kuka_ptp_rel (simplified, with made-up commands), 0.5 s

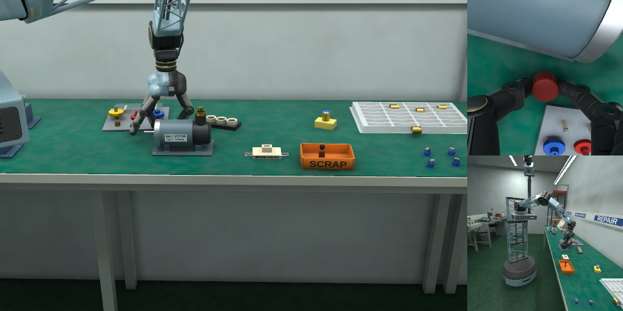R joints -8 75 47 83 -64 52 -85, 667 458 36, 0 1 -100, -95 32 1, 29, tips 0 -27 175, 30 109 169, 0 25 177, -30 104 173. Torso joints 641. Base. Camera 27 -1075 681, 45 79 -41, 87 -49 -1

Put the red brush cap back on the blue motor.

PTP_REL {A1 2.72, A2 -4.93, A3 5.08, A4 2.45, A5 2.10, A6 5.52, A7 -11.88}
GRIP(13.9)
SET_index({index_x 0.0, index_y -7.0, index_z 4.3})
